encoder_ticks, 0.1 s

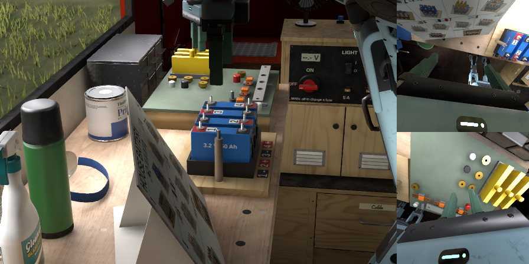R joints 126 53 -105 84 101 -90 -6, 539 -372 185, 0 1 -100, 59 -81 -1, 29. L joints 3 126 36 111 -51 92 -142, 375 339 345, 0 0 -100, 0 -100 0, 110. Torso joints 467. Base. Camera 229 1389 669, 16 -91 -39, -99 -17 -2
3478,2651,859,3002,3193,1024,1975,29,2086,3486,2462,3309,1465,3093,433,110,467,0,0,2048

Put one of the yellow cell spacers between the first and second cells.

3483,2645,831,2888,3199,1028,2113,29,2088,3486,2463,3308,1466,3094,432,110,467,0,0,2048
